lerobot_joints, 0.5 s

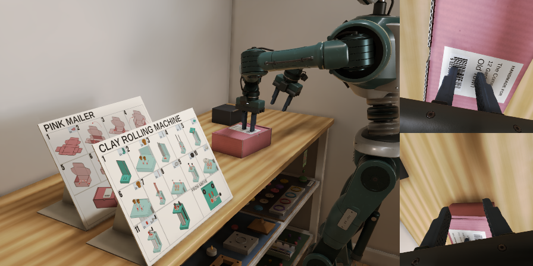R joints 61 50 -77 130 48 -93 -4, 394 -180 161, 35 -7 -93, -92 16 -36, 50. L joints 80 4 -105 74 84 -72 -28, 469 -33 86, 3 -1 -100, 98 -18 3, 28. Torso joints 467. Base. Camera -145 1510 570, 46 -84 -30, -88 -48 2
{"right_j1.pos": 60.6, "right_j2.pos": 49.9, "right_j3.pos": -77.3, "right_j4.pos": 130.1, "right_j5.pos": 48.4, "right_j6.pos": -93.3, "right_j7.pos": -3.8, "right_grip.pos": 45, "left_j1.pos": 80.4, "left_j2.pos": 4.2, "left_j3.pos": -105.0, "left_j4.pos": 73.7, "left_j5.pos": 83.6, "left_j6.pos": -71.5, "left_j7.pos": -28.3, "left_grip.pos": 26, "t1.pos": 467.1, "forward.pos": 0.0, "left.pos": 0.0, "turn_left.pos": 0.0}

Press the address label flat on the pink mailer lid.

{"right_j1.pos": 60.7, "right_j2.pos": 49.9, "right_j3.pos": -77.4, "right_j4.pos": 130.3, "right_j5.pos": 48.3, "right_j6.pos": -93.7, "right_j7.pos": -3.5, "right_grip.pos": 45, "left_j1.pos": 83.3, "left_j2.pos": 5.7, "left_j3.pos": -103.1, "left_j4.pos": 76.9, "left_j5.pos": 85.1, "left_j6.pos": -74.7, "left_j7.pos": -27.6, "left_grip.pos": 45, "t1.pos": 466.6, "forward.pos": 0.1, "left.pos": 0.0, "turn_left.pos": 0.0}
